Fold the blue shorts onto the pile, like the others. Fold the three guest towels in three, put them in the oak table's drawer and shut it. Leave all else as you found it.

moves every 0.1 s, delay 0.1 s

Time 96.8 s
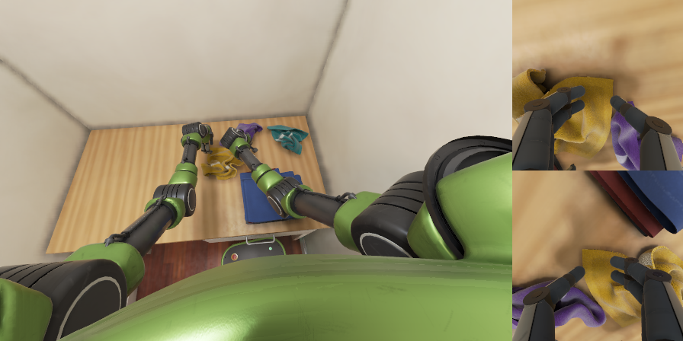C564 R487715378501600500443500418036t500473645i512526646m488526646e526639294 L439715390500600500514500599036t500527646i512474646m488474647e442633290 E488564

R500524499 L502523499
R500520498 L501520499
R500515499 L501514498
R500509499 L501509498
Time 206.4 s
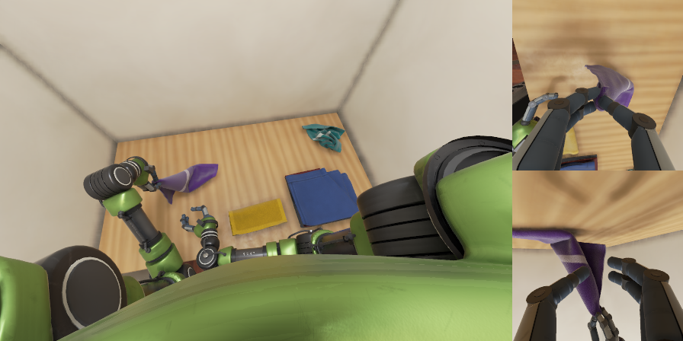C564 R430694294426540554441500419028t500478644i512523646m488523646e544652255 L407659316499600508488491599000t500509645i512496647m488492645e447652231 E488564

R472507499
R473507500
R475506502
R476506503
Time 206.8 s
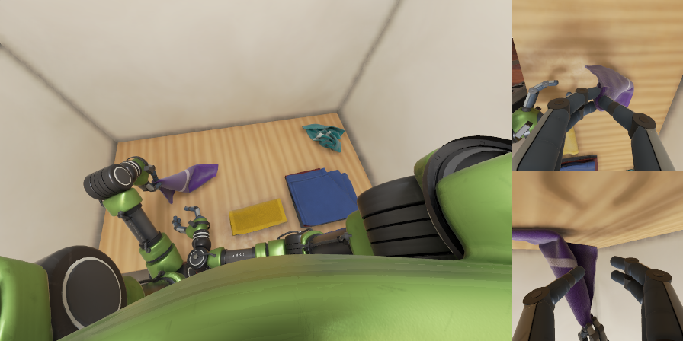C564 R421697293425539554442500419037t500472646i512526646m488526646e534650255 L407659316499600508488491599000t500509645i512496647m488492645e447652231 E488564

R478506504
R479506505500499501500
R481506506
R483505508
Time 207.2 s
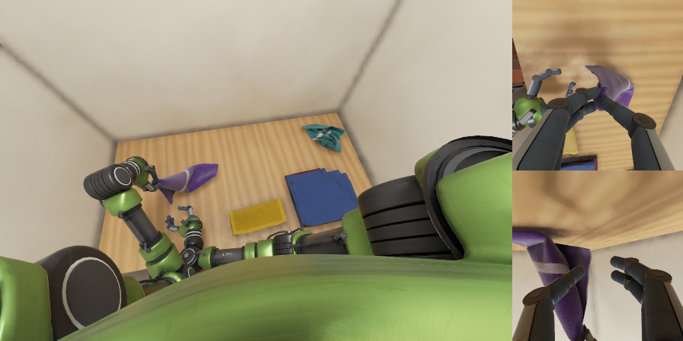C564 R415698295425539554442500419037t500472646i512527646m488526646e528649255 L407659316499600508488491599000t500509645i512496647m488492645e447652231 E488564

R485505508
R487505509501500501500
R489505510
R490504512
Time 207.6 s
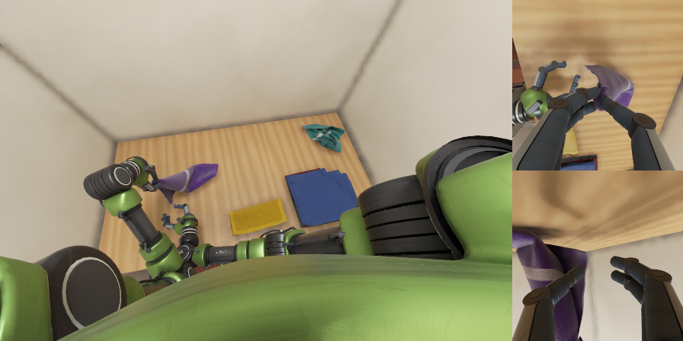C564 R409700297425538553442500418037t500472646i512527646m488526646e521647255 L407659315499600508488491599000t500509645i512496647m488492645e447652231 E488564

R492504513500502500500
R492504515500503500500
R492504518499504499500
R492503521499504499500
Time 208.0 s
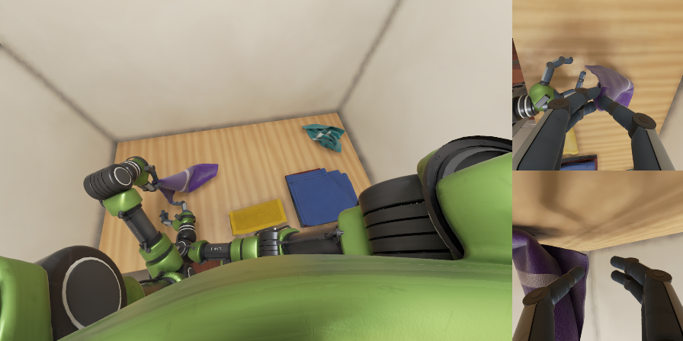C564 R406702302425538555441500419037t500472646i512527646m488526646e516644256 L408659315499600508488491599000t500509645i512496647m488492645e447652231 E488564

R492503522499504499500
R494503521500504499500
R495502518500504500500
R497501513
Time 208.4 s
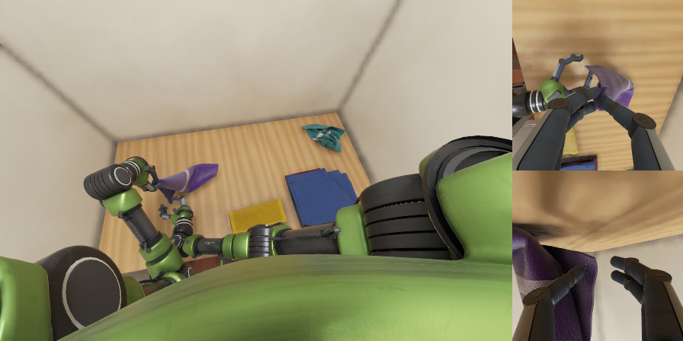C564 R403704309428539558437500422037t500472646i512527646m488526646e507640259 L408659315499600508488491599000t500509645i512496647m488492645e447652231 E488564

R499500509
R500499505500501500500
hold
hold
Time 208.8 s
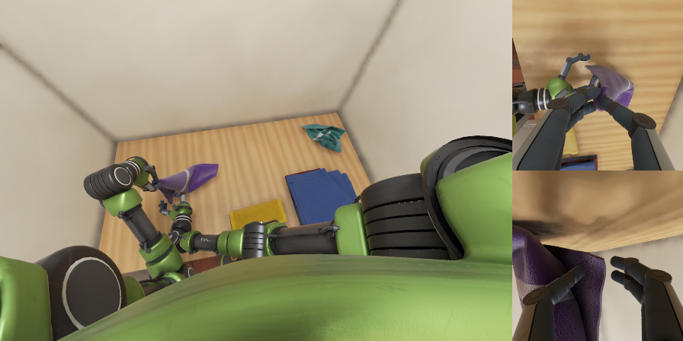C564 R402704312429539559436500423037t500472646i512527646m488526646e505639260 L408659315499600508488491599000t500509645i512496647m488492645e447652231 E488564

hold
Rt500504500i500496500m500496500
R501498500t500505500i500495500m500495500
Rt500505500
R501498501t500505500i500495500m500495500
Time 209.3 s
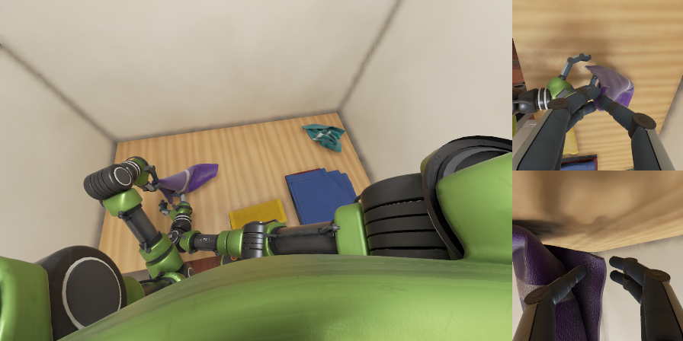C564 R402704313430539559435500424030t500476646i512523646m488523646e505639260 L408659315499600508488491599000t500509645i512496647m488492645e447652231 E488564

Rt500505500i500495500m500495500
Rt500505500
Rt500505500i500495500m500495500
Rt500505500i500495500m500495500
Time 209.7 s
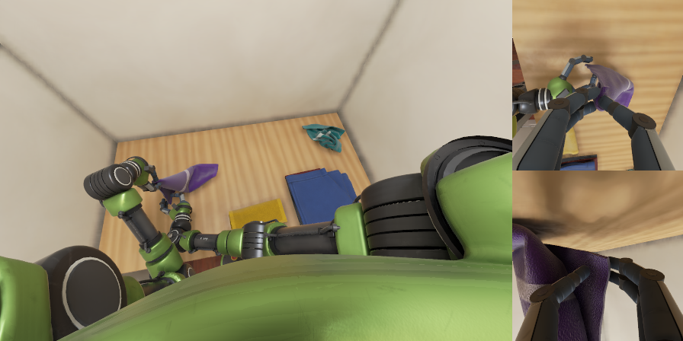C564 R402704313430539559435500424019t500482646i512518646m488518646e505639260 L408659315499600508488491599000t500509645i512496647m488492645e447652231 E488564

Rt500505500m500495500
Rt500505500i500495500m500495500
Rt500505500i500495500m500495500
Rt500505500i500495500m500495500
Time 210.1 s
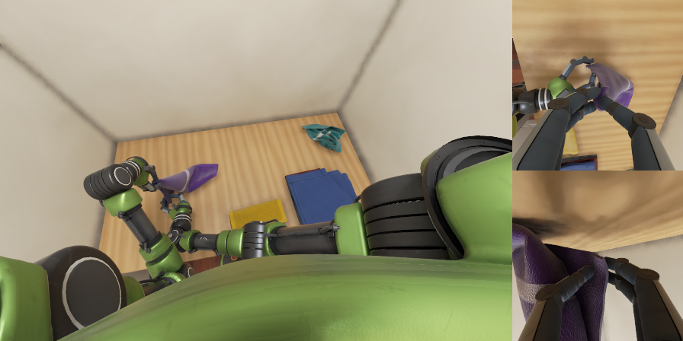C564 R402704313430539559435500424008t500488646i512513647m488512647e505639260 L408659315499600508488491599000t500509645i512496647m488492645e447652231 E488564

Rt500505500i500495500m500495500
Rt500505500i500495500m500495500
Rt500506500i500495500m500495500
Rt500507500i500494500m500494500
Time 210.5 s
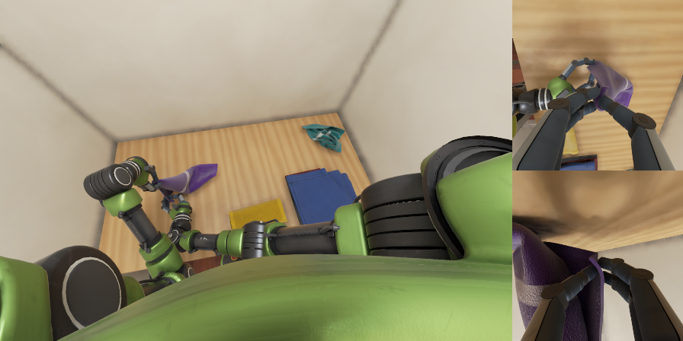C564 R402704313430539559435500424000t500492646i512508647m488508647e505639260 L408659315499600508488491599000t500509645i512496647m488492645e447652231 E488564

Rt500502499i500493499m500493499
Rt500502498i500492499m500492499
Rt500518491i500487494m500487494
Rt500530484i500480489m500480489
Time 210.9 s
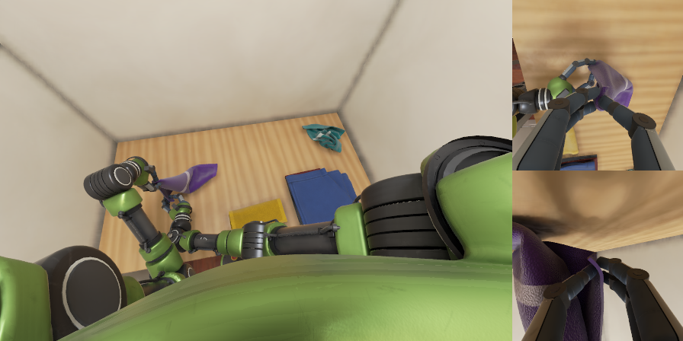C564 R402703313430539559435500424000t500490648i512506648m488506648e505639260 L408659315499600508488491599000t500509645i512496647m488492645e447652231 E488564

Rt500536477i500475485m500475484
R503498499500499499500
R505497498499499499500 L501498500
R511495496498498497500t500532479i500476486 L501496502
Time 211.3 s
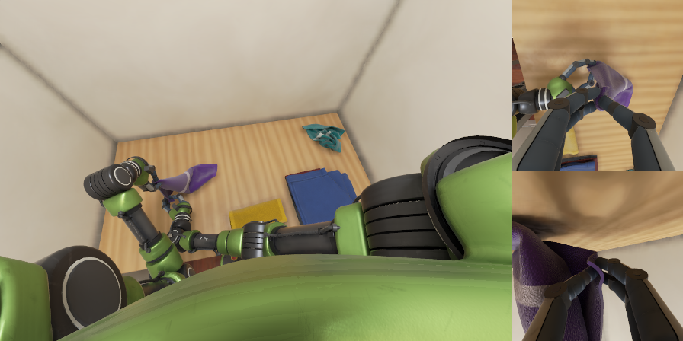C564 R403703313430539559436500423000t500494646i512505647m488505647e506639260 L408659315499600508488491599000t500509645i512496647m488492645e447652231 E488564

R517493495497496496500 L501494504501500501500
R525489493496494494500 L500492506501501501500
R532485493495492492500 L500490507
R536481493494491491500 L499488508501502501500
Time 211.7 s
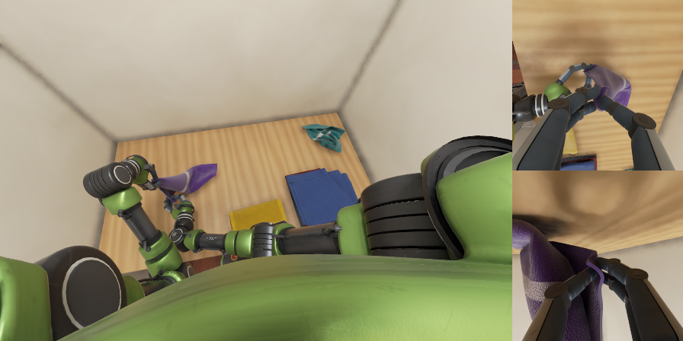C564 R408701311429545554439500421000t500494646i512505647m488505647e519646259 L407658317498600509489491599000t500509645i512496647m488492645e446652233 E488564

R537479494493490490500 L499487509
R535478496493490490500 L499487509501502500500
R533478499493489490500 L499487509501502500500
R531477503495490489500 L499486509
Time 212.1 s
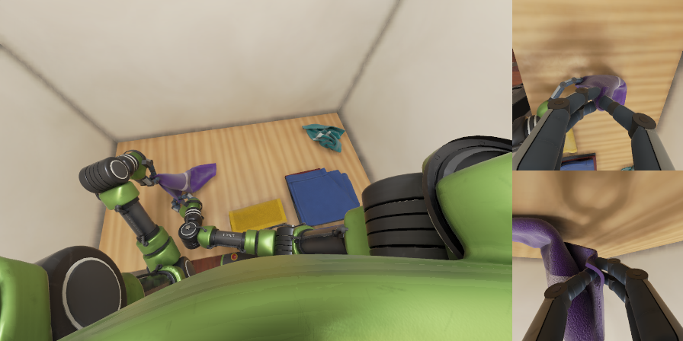C564 R418696309430557543448500415000t500495646i512504647m488505647e534650259 L407654320498599510491490599000t500509645i512496647m488492645e443652237 E488564

R530475505497490488500 L499486509502502501500
R529473508499491487500 L500485509502502501500
R528472510500491487500 L501485508503502501500
R527471513500491487500 L502484508503502501500
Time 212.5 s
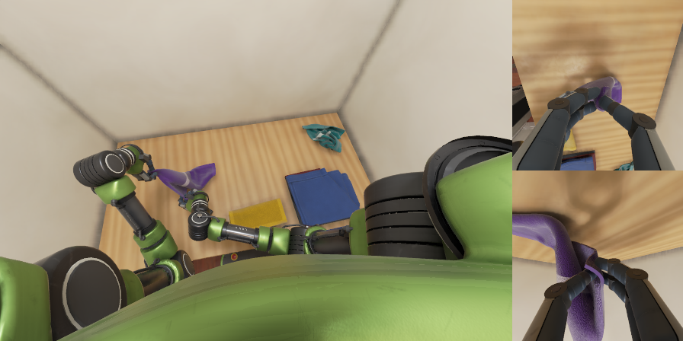C564 R428688311434567533458503410000t500495646i512504647m488505647e542652258 L406650323498599512493488599000t500509645i512496647m488493645e441652242 E488564

R526470514500490487500 L502484508503502501500
R525468516500490487500 L503484508503502501500
R524467517501491487500 L503483509503502501500
R523467518501491487500 L503483508503502501500
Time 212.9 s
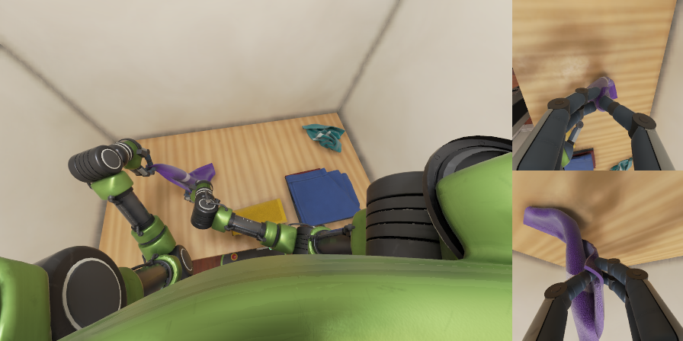C564 R436679316441576526468508406000t500495646i512504647m488505647e545652259 L406645326497599515495485599000t500509645i512496647m488493645e439651245 E488564

R521466518501491487500 L503483508503502501500
R520466518500491487500 L503483508503502501500
R519465518500491487500 L504483508502502501500
R517465518500491487500 L503483508502502501500
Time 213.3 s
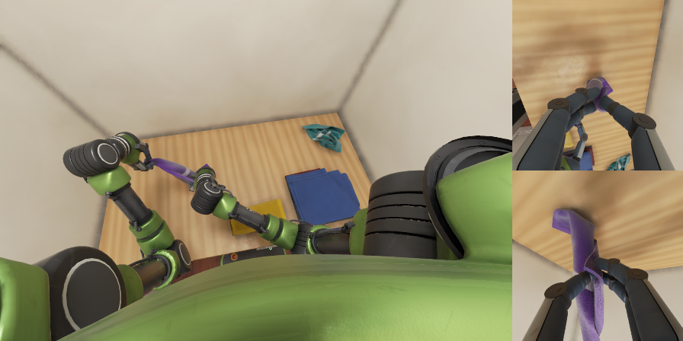C564 R442669321450584522479512403000t500495646i512504646m488505647e542651261 L407640329496598518498482598000t500509645i512496647m488493645e437651249 E488564

R515465518500491487500 L503483508502502501500
R513465517501492487500 L503483508503503501500
R512466517503494488500 L503483508503503501500
R511466516504495489500 L503483507503503501500
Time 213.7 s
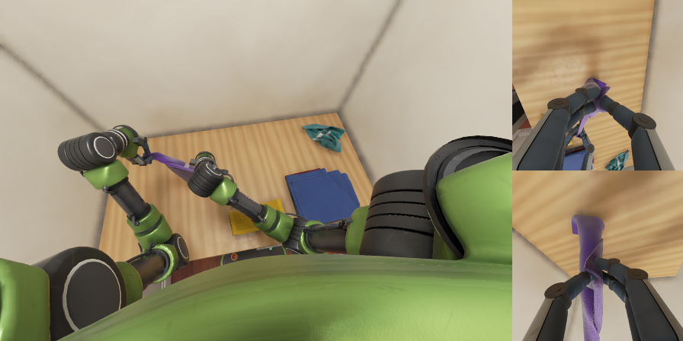C564 R446659326459589518489514402000t500495646i512504646m488505647e537650264 L408636331496598520500480598000t500509645i512496647m488493645e436650253 E488564

R510465516505496491500 L502483507503503502500
R510465516505497491500 L502482507503503502500
R509465517505497491500 L502483508504503502500
R509465518505497491500 L503482508504503502500
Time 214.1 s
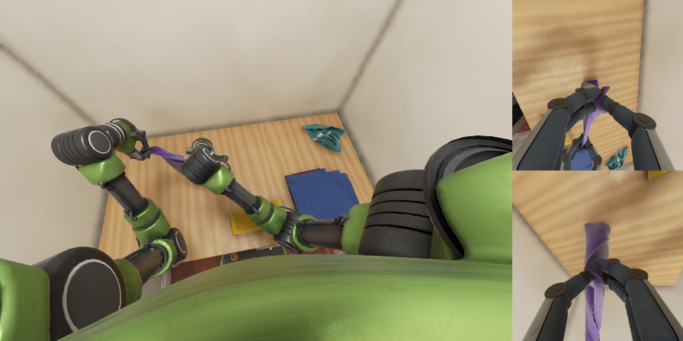C564 R450647332469593520496520402000t500495646i512504646m488505647e528648270 L408630334495597523504477597000t500509645i512496647m488493645e433648258 E488564

R508465519505497491500 L503483508503503502500
R507464519505497491500 L503482507503504502500
R507464519505497491500 L502482507503504502500
R506464519505497491500 L502483507503503501500
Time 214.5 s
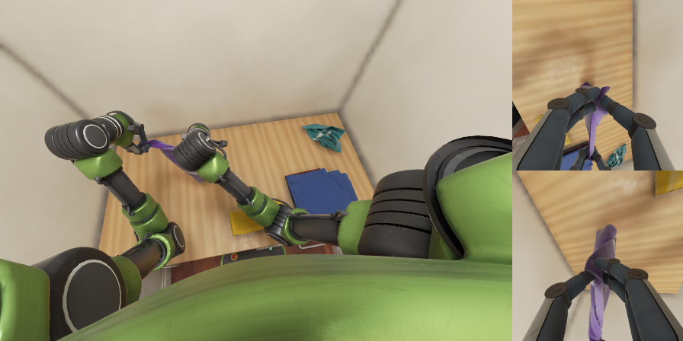C564 R452637339477594524501525403000t500495646i512504646m488505647e521644275 L409625337494596527508474596000t500509645i512496647m488493645e432647262 E488564

R505464519505497491500 L502482507503503501500
R504463520505497491500 L503483507503503501500
R502463520505497492500 L503482507503503502500
R502465519505498492500 L502484506503503502500
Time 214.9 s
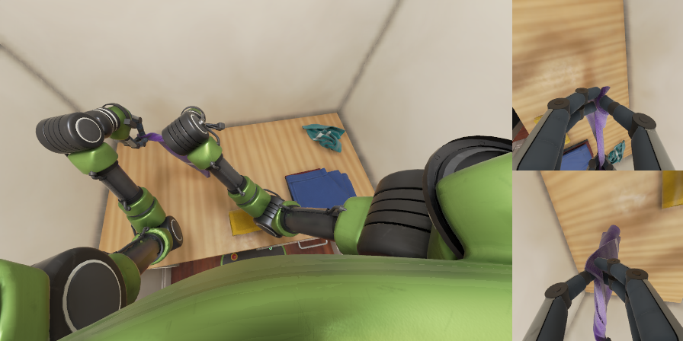C564 R454625345486595529507530405000t500495646i512504646m488505647e513639281 L409620340494595530511471595000t500509645i512496647m488493645e430645266 E488564

R501470516505498493500 L502486506503503502500
R501477512 L502489504
R501484508503499497500 L502492502
R501490504
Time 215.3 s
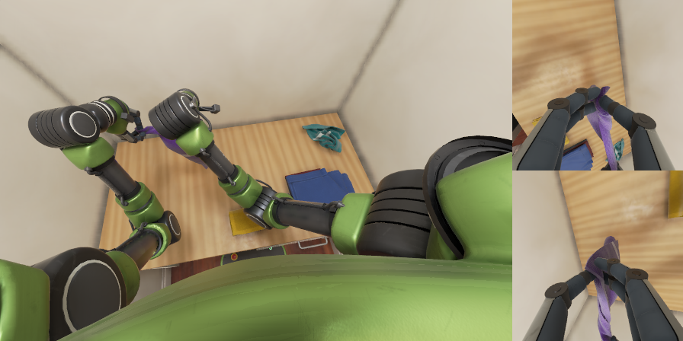C564 R454617350492594533512533406000t500495646i512504646m488505648e508635285 L409616342493594533515468594000t500509645i512496647m488493645e429644269 E488564

L502497500
hold
hold
hold
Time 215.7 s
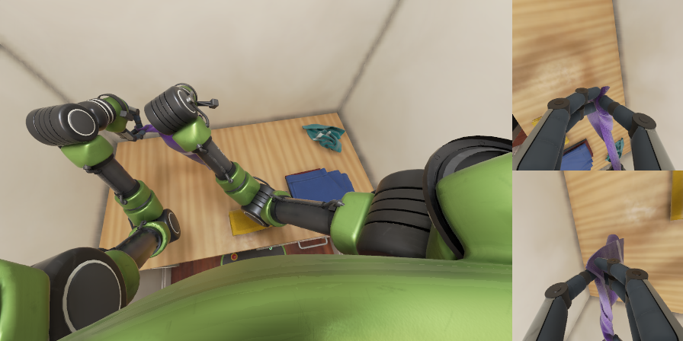C564 R454615351493594534512534407000t500495646i512504646m488505648e507634286 L410615342493594533515468594000t500509645i512496647m488493645e429643269 E488564

hold
R502499499
hold
R503499499
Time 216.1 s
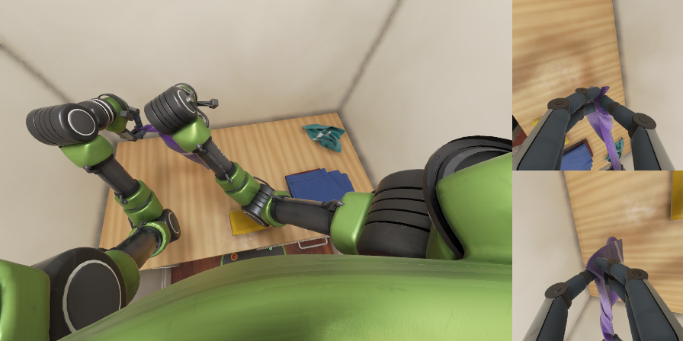C564 R454615351493594534512534407000t500495646i512504646m488505648e507634286 L410615342493594533515468594000t500509645i512496647m488493645e429643269 E488564

hold
hold
hold
hold
